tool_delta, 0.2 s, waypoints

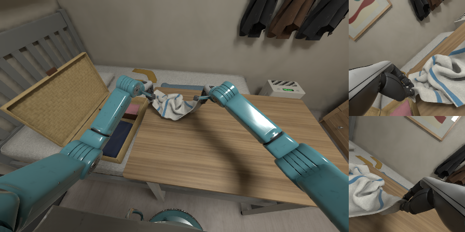R 143 456 484, -14 97 22, 15 -19 97, 0, tips 15 40 125, 21 52 126, 2 47 124. L -126 469 528, 7 98 18, -15 19 -97, 0, tips 16 -36 125, 22 -50 126, 3 -47 123. Base. Head 8 50. Camera 833, 0 77 64, 100 0 0

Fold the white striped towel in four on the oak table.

R484501476498499499500t505540479i497473486m503490494 L507501483502501500500t505461480i495527485m502507495
